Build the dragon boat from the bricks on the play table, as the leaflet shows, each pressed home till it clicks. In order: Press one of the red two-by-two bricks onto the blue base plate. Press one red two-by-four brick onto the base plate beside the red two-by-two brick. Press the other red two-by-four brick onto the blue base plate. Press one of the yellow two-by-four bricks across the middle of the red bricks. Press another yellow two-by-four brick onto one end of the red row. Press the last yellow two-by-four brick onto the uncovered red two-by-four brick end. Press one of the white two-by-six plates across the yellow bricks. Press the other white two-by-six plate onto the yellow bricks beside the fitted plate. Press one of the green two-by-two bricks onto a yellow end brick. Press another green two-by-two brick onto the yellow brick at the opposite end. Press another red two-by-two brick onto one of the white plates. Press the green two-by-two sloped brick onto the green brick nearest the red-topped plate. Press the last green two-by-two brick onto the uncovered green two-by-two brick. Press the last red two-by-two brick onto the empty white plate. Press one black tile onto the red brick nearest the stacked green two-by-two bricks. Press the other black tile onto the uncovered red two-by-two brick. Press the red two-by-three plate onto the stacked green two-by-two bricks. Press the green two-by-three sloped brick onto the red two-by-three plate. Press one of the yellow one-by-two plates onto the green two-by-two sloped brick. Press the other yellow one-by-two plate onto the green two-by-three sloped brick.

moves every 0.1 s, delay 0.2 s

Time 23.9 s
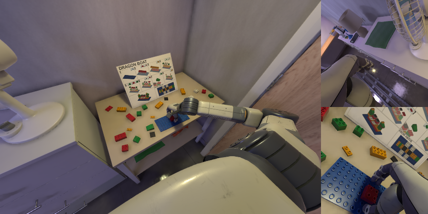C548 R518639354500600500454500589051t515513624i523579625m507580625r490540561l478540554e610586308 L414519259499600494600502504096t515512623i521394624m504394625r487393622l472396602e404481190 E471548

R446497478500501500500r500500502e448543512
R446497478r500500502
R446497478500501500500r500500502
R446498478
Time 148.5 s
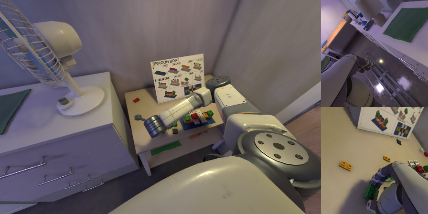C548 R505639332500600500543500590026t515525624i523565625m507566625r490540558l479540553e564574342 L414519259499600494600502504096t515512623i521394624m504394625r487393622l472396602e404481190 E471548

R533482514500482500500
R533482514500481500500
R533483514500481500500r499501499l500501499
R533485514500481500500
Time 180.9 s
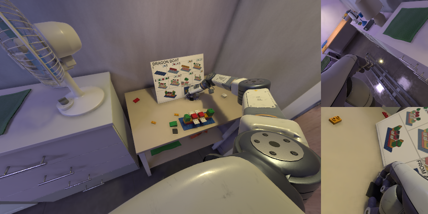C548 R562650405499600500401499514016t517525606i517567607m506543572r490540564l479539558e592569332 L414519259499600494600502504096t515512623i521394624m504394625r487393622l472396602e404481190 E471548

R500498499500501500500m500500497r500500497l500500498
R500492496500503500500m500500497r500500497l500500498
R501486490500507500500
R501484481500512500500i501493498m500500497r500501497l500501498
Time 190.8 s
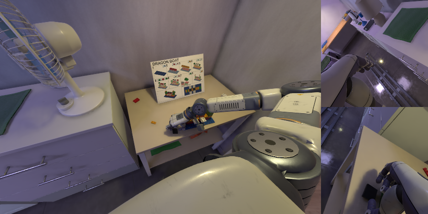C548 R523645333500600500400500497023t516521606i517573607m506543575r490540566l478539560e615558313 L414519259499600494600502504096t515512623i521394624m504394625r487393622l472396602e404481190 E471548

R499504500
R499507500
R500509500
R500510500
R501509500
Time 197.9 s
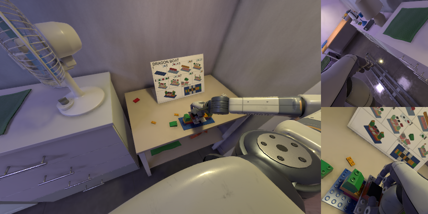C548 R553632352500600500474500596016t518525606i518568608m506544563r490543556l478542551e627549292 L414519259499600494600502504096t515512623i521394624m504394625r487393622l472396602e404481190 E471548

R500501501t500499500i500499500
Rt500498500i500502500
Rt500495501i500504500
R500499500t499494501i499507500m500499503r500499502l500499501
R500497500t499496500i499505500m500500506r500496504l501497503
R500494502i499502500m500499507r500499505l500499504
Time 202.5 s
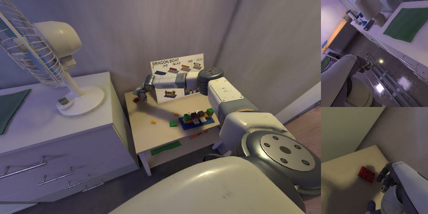C548 R462641397500600500429500570028t516517606i516576608m506544574r490540566l478540559e553566346 L414519259498600494600502504096t515512623i521394624m504394625r487393622l472396602e404481190 E471548

R484507507501497501500
R493503503
hold
hold
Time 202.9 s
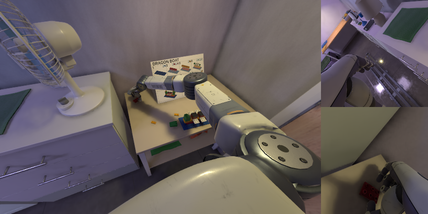C548 R452645401500600500425500566028t516517606i516576608m506544574r490540566l478540559e538570344 L414519259499600494600502504096t515512623i521394624m504394625r487393622l472396602e404481190 E471548

R501501500
hold
hold
R501500501
hold
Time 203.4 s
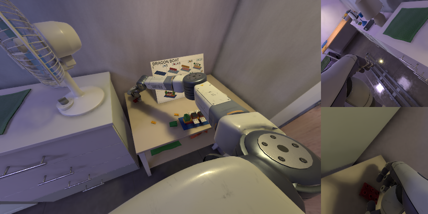C548 R452645401499600500425500566028t516517606i516576608m506544574r490540566l478540559e538571344 L414519259499600494600502504096t515512623i521394624m504394625r487393622l472396602e404481190 E471548

hold
hold
R500508500t500505500i500495500
R500515500
R499516500i501495500
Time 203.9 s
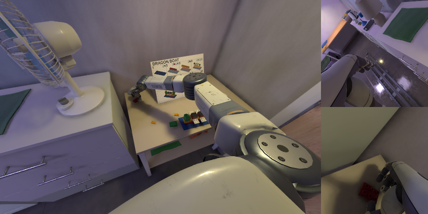C548 R452645401499600500425499566028t516517606i516576608m506544574r490540566l478540559e538571344 L414519259499600494600502504096t515512623i521394624m504394625r487393622l472396602e404481190 E471548

R499510501t501502500i501495500
R500505500i501495500
Rt500499500i500495500
Rt499496500i500495500
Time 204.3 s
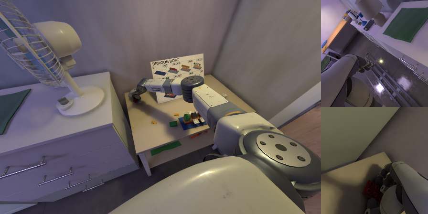C548 R452650401499600500425499566019t517523606i517569608m506544574r490540566l478540559e536574343 L414519259499600494600502504096t515512623i521394624m504394625r487393622l472396602e404481190 E471548

Rt499500500i500499500
Rt500504499i500498499m500500499r500500499
Rt501507499i501497499m500500497r500500497l501500497
Ri501496498
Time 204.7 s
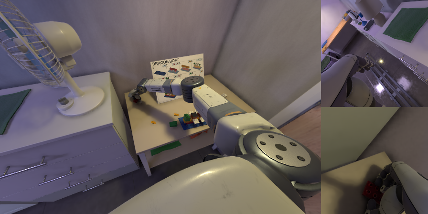C548 R452650401499600500425499566019t516521606i517566607m506544574r490540566l478540559e536574343 L414519259499600494600502504096t515512623i521394624m504394625r487393622l472396602e404481190 E471548

Rt501505499i501494498m500500497r500500497
Rm500500497r500500497l501500498
R500496500m500500497l500500498e500494502
R502488500t500504498i501494498m500500497r500500497l500500498
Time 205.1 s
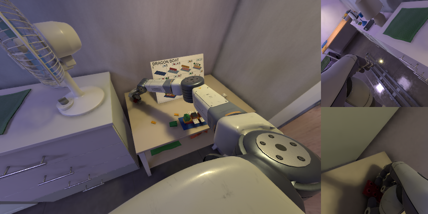C548 R452650401499600500425499566016t517524607i518566607m506544570r490540563l479540556e536574343 L414519259499600494600502504096t515512623i521394624m504394625r487393622l472396602e404481190 E471548

R512479497500502500500m500500497r500500497l500500498
R527474491500504500500
R540475487500505500500m500500497r500501498l500501498
R548478485500506500500
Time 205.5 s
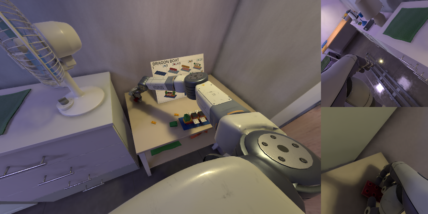C548 R456645400500600500426500567016t518525607i518567608m506544566r491540559l479540554e539570344 L414519259499600494600502504096t515512623i521394624m504394625r487393622l472396602e404481190 E471548

R551483484499506500500
R552485483499507500500m500501498r499501499l500501499e555485492
R552486483499507500500e553487488
R553487482500507500500e553487484
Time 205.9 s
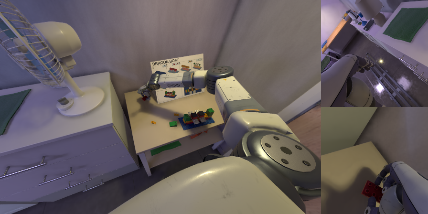C548 R474637394500600500432500573016t518525607i518567608m506544564r491541558l479541552e561564345 L414519259499600494600502504096t515512623i521394624m504394625r487393622l472396602e404481190 E471548

R553489483499506500500t499503498r500501499
R553490483499506500500
R553491483499507499500
R553491483500507499500
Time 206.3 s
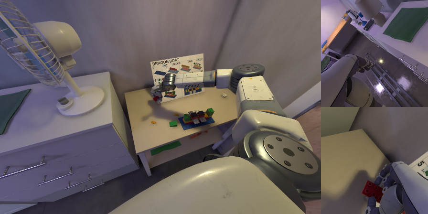C548 R496631387499600500439499579016t517525607i518567608m506545563r490542557l478542552e582558339 L414518259499600494600502504096t515512623i521394624m504394625r487393622l472396602e404481190 E471548

R553491483500507500500
R553492483499506500500
R553493483499506500500
R554493483499507499500
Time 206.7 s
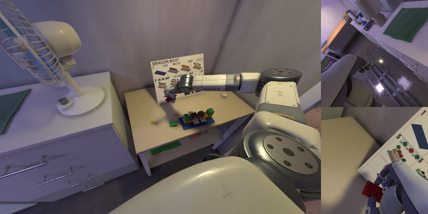C548 R518627380499600501447499585016t517525607i518567608m506545563r490542556l478542551e601556327 L414518259499600494600502504096t515512623i521394624m504394625r487393622l472396602e404481190 E471548

R554494482500507499500
R553494482500507500500
R553495483500507500500
R554495483499507500500
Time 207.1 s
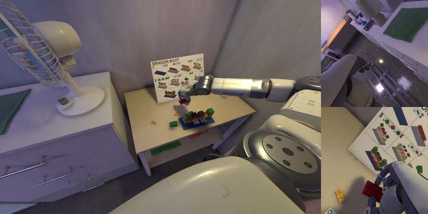C548 R539625373500600500455500589016t517525607i518567608m506545563r490542556l478542551e616553311 L414518259499600494600502504096t515512623i521394624m504394625r487393622l472396602e404481190 E471548

R554497483499507500500e522493451
R553498483500507500500e518495450
R552499483500506500500e513495453
R547501485500506500500
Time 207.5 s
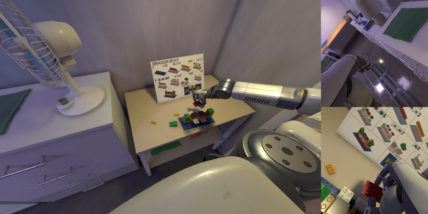C548 R561623366500600500465500594016t517525607i518567608m506545563r490542556l478542551e627550291 L414519259499600494600502504096t515512623i521394624m504394625r487393622l472396602e404481190 E471548

R540504488499505499500
R528507491499504499500
R516507495
R507504498
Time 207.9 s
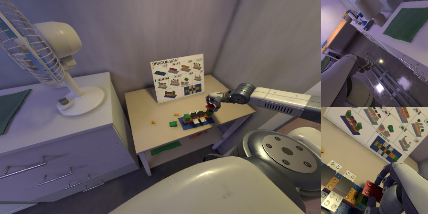C548 R579624361500600500472500596016t517525607i518567608m506545563r490542556l478542551e631548275 L414519259499600494600502504096t515512623i521394624m504394625r487393622l472396602e404481190 E471548

R502501500
hold
hold
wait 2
R499499500
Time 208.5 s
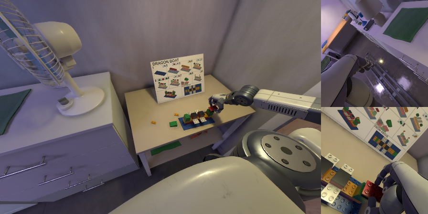C548 R582625360500600499473501596016t517525607i518567608m506545563r490542556l478542551e631547272 L414519259499600494600502504096t515512623i521394624m504394625r487393622l472396602e404481190 E471548

hold
Rt498503498r500501499l500500499
R499500500
hold
hold
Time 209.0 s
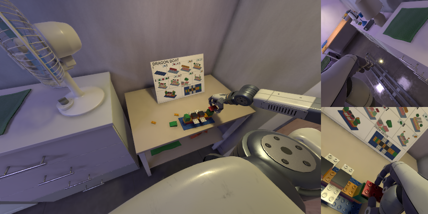C548 R582625360500600499473501596016t517525607i518567608m506545563r490543556l478542551e631547272 L414519259499600494600502504096t515512623i521394624m504394625r487393622l472396602e404481190 E471548

R500504500500502500500
R500508500501503501500
R500508500
R501506500500501500500
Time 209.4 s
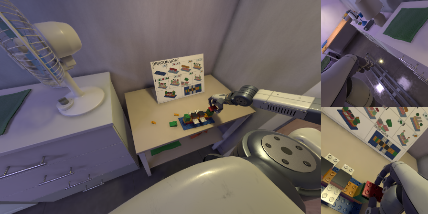C548 R582626360500600500475500597016t516525607i518567608m506545563r490543556l478542551e631547273 L414519259499600494600502504096t515512623i521394624m504394625r487393622l472396602e404481190 E471548

R501503499
hold
R501503500
R502503501
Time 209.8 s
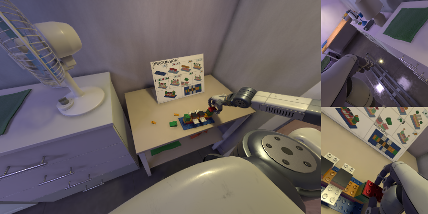C548 R582628360500600500476500597016t516525606i518567608m506545563r490543556l478542551e631548273 L414519259499600494600502504096t515512623i521394624m504394625r487393622l472396602e404481190 E471548

R501502502
R499502502
R498502501
R498502499
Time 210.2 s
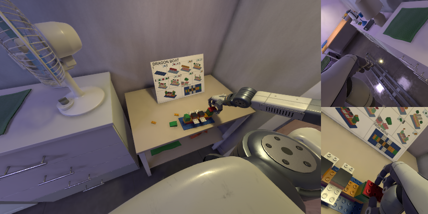C548 R582628360500600500476500597016t516525606i518567608m506545563r490543556l478542551e631548274 L414519259499600494600502504096t515512623i521394624m504394625r487393622l472396602e404481190 E471548

R500502498
R502503498
hold
R501504500
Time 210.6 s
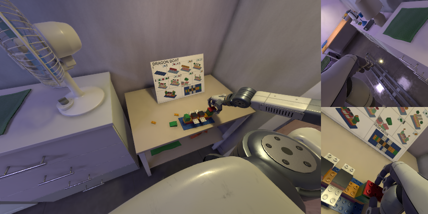C548 R581628360500600500476500597016t515526606i518568608m506545563r490543556l478542551e631548273 L414519259499600494600502504096t515512623i521394624m504394625r487393622l472396602e404481190 E471548

R501505500
R501506500
Rt501502500i501492496
hold
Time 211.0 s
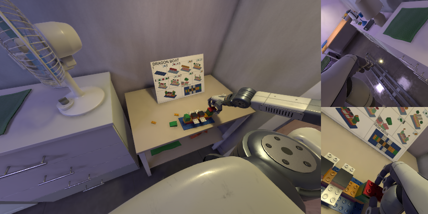C548 R582628360500600500476500597016t515526606i518568608m506545563r490543556l478542551e631548274 L414519259499600494600502504096t515512623i521394624m504394625r487393622l472396602e404481190 E471548

hold
hold
hold
R501501499t500501499i501496499
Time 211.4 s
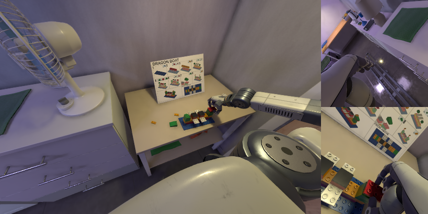C548 R582629360500600500476500597016t516525606i518567607m506545563r490543556l478542551e631548274 L414519259499600494600502504096t515512623i521394624m504394625r487393622l472396602e404481190 E471548

Rt499500500i500500501
Rt500498500i500502500
R500501500t499495501i499504500
R500499500t499495501i499504499
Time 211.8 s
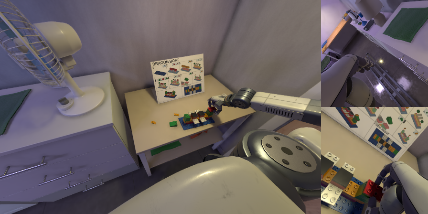C548 R582629360500600500476500597017t516525606i518568608m506545563r490543556l478542551e631548274 L414519259499600494600502504096t515512623i521394624m504394625r487393622l472396602e404481190 E471548

R500497501t499496500
R499493502t500499499i500503500m500499505r500499502l500499501e500502499
R497490505m500498507r500498506l501498505e500502501
R493491513i500501501m500499509r500499505l501499504e499505509
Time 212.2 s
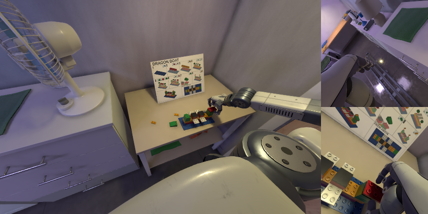C548 R582628360500600500476500597024t515519607i517572607m506545563r490543556l478542551e631548273 L414519259499600494600502504096t515512623i521394624m504394625r487393622l472396602e404481190 E471548

R490496519t501500500m500500506r500499503l501499506e496504521
R492502516m500501504r500498504
R496506507m500500502l500499504
R500509500m500500502r500499503l500500502
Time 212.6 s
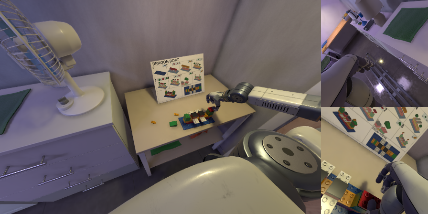C548 R579625365500600500476500597024t516520606i517574608m506543572r490541561l479540556e631549277 L414518259499600494600502504096t515512623i521394624m504394625r487393622l472396602e404481190 E471548

R501512497m500500501r500500502
R502514497
R502517497r500501501
Rt500498502
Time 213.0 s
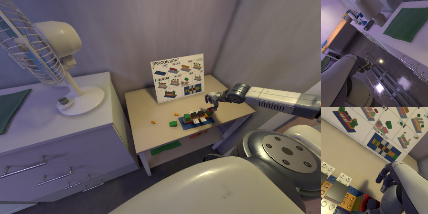C548 R578627366500600500476500597023t517521605i517574608m506543574r490539565l478539559e630549281 L414518259499600494600502504096t515512623i521394624m504394625r487393622l472396602e404481191 E471548

R502514500
R502504502t501496504
R501495504t501495504
R500493504t501495504
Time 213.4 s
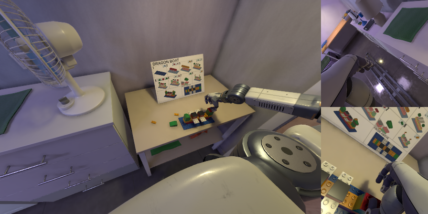C548 R578627366499600500475500597021t516523604i517574608m506543574r490540566l479539559e630549281 L414519259499600494600502504096t515512623i521394624m504394625r487393622l472396602e404481191 E471548

Rt500496502
Rt500500499
Rt500502498
hold
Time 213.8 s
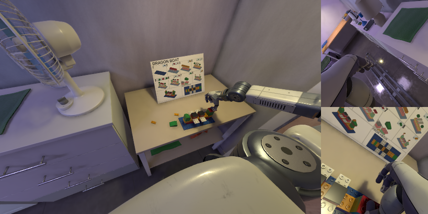C548 R578625366500600500476500597026t517517608i517574608m506543574r490540566l479539559e630548280 L414518259499600494600502504096t515512623i521394624m504394625r487393622l472396602e404481190 E471548

hold
hold
R501500500
hold
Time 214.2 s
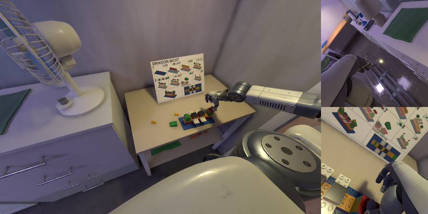C548 R578625366500600500476500597024t517519606i517574608m506543574r490540566l479539559e630548280 L414518259499600494600502504096t515512623i521394624m504394625r487393622l472396602e404481190 E471548

hold
hold
R500494500
R500488500
R500485500
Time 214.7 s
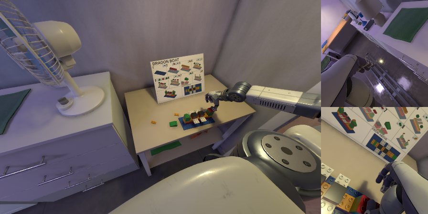C548 R578625366500600500476500597024t517519606i517574608m506543574r490540566l479539559e630548280 L414518259499600494600502504096t515512623i521394624m504394625r487393622l472396602e404481190 E471548

R500486500
R500491500e501504496
Re500503499
hold
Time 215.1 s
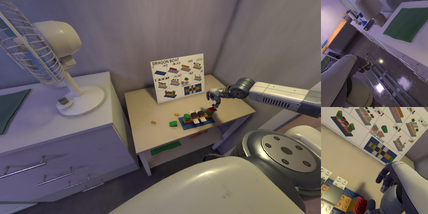C548 R578620366500600500476500597024t517519606i517574608m506543574r490540566l479539559e630548278 L414518259499600494600502504096t515512623i521394624m504394625r487393622l472396602e404481190 E471548

hold
hold
Rt500500501i500502502m500500501
Rt501496508i500508510m499501511
Rt501486516i501520517m499514535
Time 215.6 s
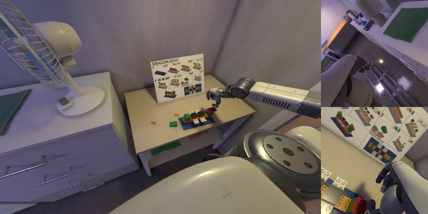C548 R578620366500600500476500597024t517519606i517574608m506544574r490540566l479539559e631549278 L414519259499600494600502504096t515512623i521394624m504394625r487393622l472396602e404481190 E471548

Rt500475516i504525514m499537547
Rt498475509i507521506m501557538
Rt499483501i504508501m501543517
Rt498491498i503504499m501528502
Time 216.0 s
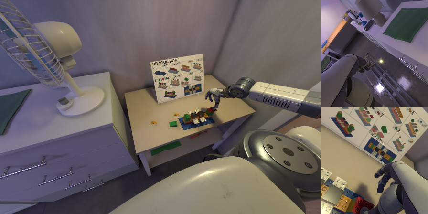C548 R578620366500600500476500597067t518501624i519599625m505565617r490540566l479539559e631549278 L414519259499600494600502504096t515512623i521394624m504394625r487393622l472396602e404481190 E471548

Rt499496499m501512499
hold
R499500500500499500500t499512501i501494500m500492500
R497500499500496500500t500512502i501490500m500488500
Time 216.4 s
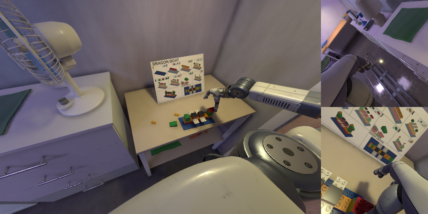C548 R578620366500600500476500597096t515488623i523603625m506604625r490540566l479539559e631549278 L414519259499600494600502504096t515512623i521394624m504394625r487393622l472396602e404481190 E471548

R495500498500492500500t500515501i501490500m500489500
R492499497500487500500t500511500i500490500m500488500
R489499496500483500500t500510500i500489500m500488500
R487499495500481500500t500510500i500489500m500488500
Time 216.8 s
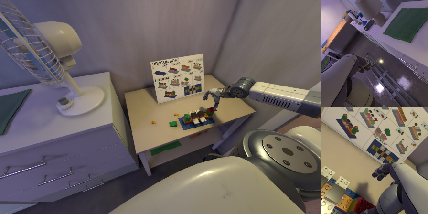C548 R577620366500600500468500595076t515502625i524592626m506593625r490540566l479539559e631549278 L414519259499600494600502504096t515512623i521394624m504394625r487393622l472396602e404481190 E471548

R487499495500480500500t500504500i500497500m500495500
R486499495500479500500t500503500i500496500m500496500e499503505
R486500495500479500500t500502500e499505506
R487500495500479501500t500501500i500499500e499506506
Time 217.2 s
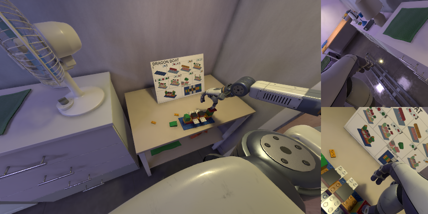C548 R572619364500600500444500583055t515512625i524582626m506581626r490540566l479539559e630547279 L414519259499600494600502504096t515512623i521394624m504394625r487393622l472396602e404481190 E471548

R487500495500479500500t500507499i500497499m500496499r500500498l500500499
R487500495500479500500t500502500i500498500m500499500r500500501l501500500
R487500495500479500500i500499500m500501500l500500501
R487500495500479500500i500501500
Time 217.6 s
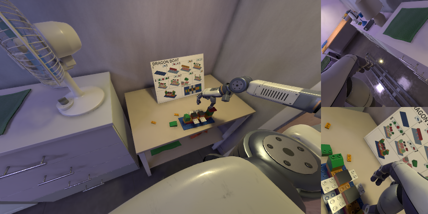C548 R566619362500600500423500563048t515515624i524579625m506578625r490540565l478539559e630549282 L414519259499600494600502504096t515512623i521394624m504394625r487393622l472396602e404481190 E471548

R486500495500479500500t500499500
R487501495500479500500
R486501495500479500500
R486501495500480500500
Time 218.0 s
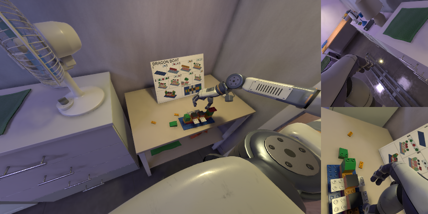C548 R561619360500600500408500538050t515515625i524579625m506579625r490540566l478539560e628551287 L414519259499600494600502504096t515512623i521394624m504394625r487393622l472396602e404481190 E471548

R486500495500480500500
R487500495500479500500
R487501495500479500500
R486501495500479500500
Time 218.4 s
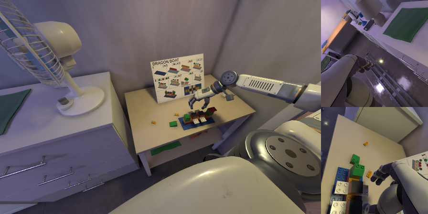C548 R555620358500600500401500510050t515514625i524579625m506579625r490540566l478539560e626551293 L414519259499600494600502504096t515512623i521394624m504394625r487393622l472396602e404481190 E471548

R487501495499480500500
R487502495499480500500
R486502495500480500500
R486502495500479500500
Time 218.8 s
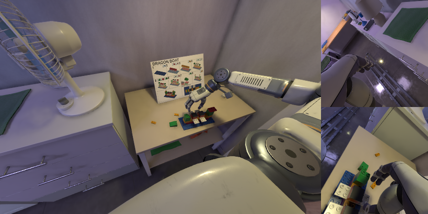C548 R550620355500600500402500481050t515514625i524579625m506579625r490540566l478539560e622552301 L414519259499600494600502504096t515512623i521394624m504394625r487393622l472396602e404481190 E471548

R487502495500479500500
R487502495500480500500
R487503495500480500500
R486503495500479500500
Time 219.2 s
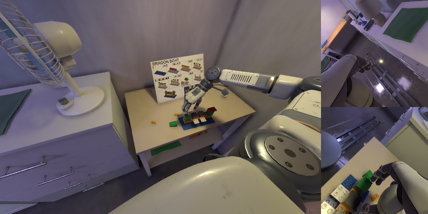C548 R545621353500600500412500453050t515514625i524579625m506579625r490540566l478539560e618553309 L414519259499600494600502504096t515512623i521394624m504394625r487393622l472396602e404481190 E471548

R486503495500479500500
R486503495500480500500e483499521
R486504495500479500500
R487504495500480500500
